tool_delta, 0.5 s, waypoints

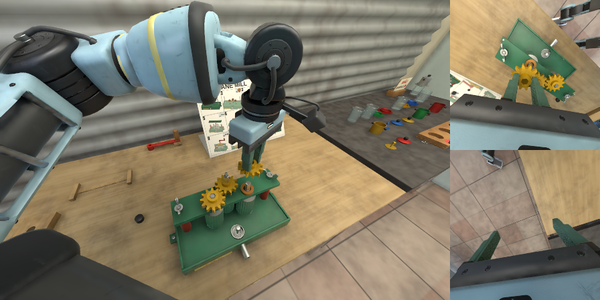R 439 163 158, 0 100 -1, -23 1 97, 110. L 61 246 241, 0 100 1, -70 1 -72, 25. Base. Head 17 41. Camera 471, 0 66 75, 100 0 0

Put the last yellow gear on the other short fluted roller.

R500501500 L509514524499500496475 B500500500
